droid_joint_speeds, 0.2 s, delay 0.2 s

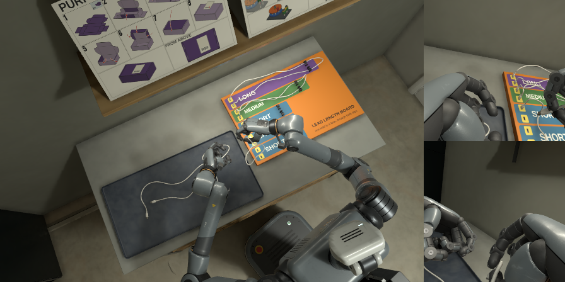R joints 15 30 -14 125 49 -59 24, 564 -73 199, 14 60 -79, 87 31 39, 0, tips 15 33 108, 24 49 109, 6 45 63, -14 43 56. L joints 35 49 -39 117 61 -54 77, 562 6 170, -20 -75 -63, -97 8 22, 9, tips 17 -28 107, 26 -65 109, 6 -44 75, -13 -40 67. Torso joints 648. Base. Camera 286 218 1508, 25 -14 -96, -63 -77 -5

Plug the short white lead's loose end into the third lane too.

[0.86, 0.49, 0.13, -0.27, 0.59, -0.81, -0.73, 1.00, 0.000, 0.000, 0.000, 0.000, 0.000, 0.000, 0.000, 0.000, 0.000, 0.000, 0.000, 0.000, 0.05, -0.03, 0.09, -0.66, 0.89, -0.09, -1.35, 0.90, 0.000, 0.000, 0.000, 0.000, 0.000, 0.000, 0.000, 0.000, 0.000, 0.000, 0.000, 0.000, 0.002, 0.000, 0.000, 0.00]
